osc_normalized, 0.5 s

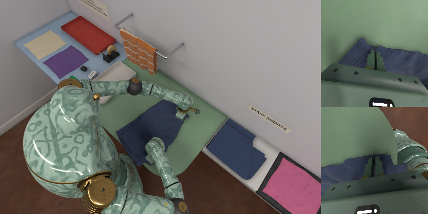R 335 -110 22, 0 0 -100, -91 -42 0, 7. L 595 57 20, 0 -1 -100, -83 -56 0, 3. Base. Camera 236 -401 1129, 21 46 -86, 91 -42 -1

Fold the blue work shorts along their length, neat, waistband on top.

[-0.013, 0.045, 0.333, -0.015, 0.009, -0.008, 0.91, -0.016, 0.033, 0.238, -0.061, -0.161, -0.044, 0.91, 0.000, 0.000, 0.000]
